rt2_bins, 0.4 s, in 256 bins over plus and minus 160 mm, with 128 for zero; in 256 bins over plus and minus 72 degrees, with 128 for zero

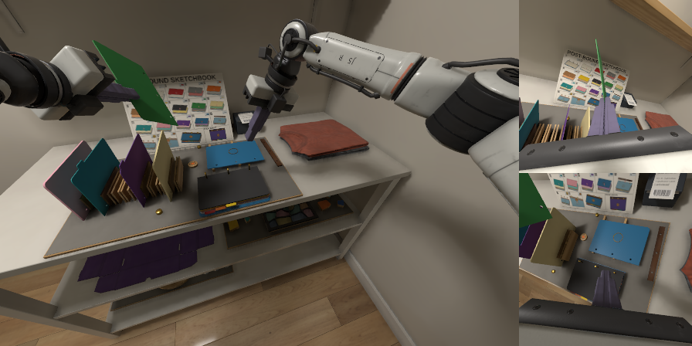R 626 -11 177, 20 40 -89, 37 -87 -31, 0. L 620 277 302, 92 -10 -37, 11 -85 51, 1. Base. Camera 154 -6 438, 75 -5 -66, -7 -100 0

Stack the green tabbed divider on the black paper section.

0 128 128 128 128 128 128 255 127 75 80 105 112 134 255 128 128 128
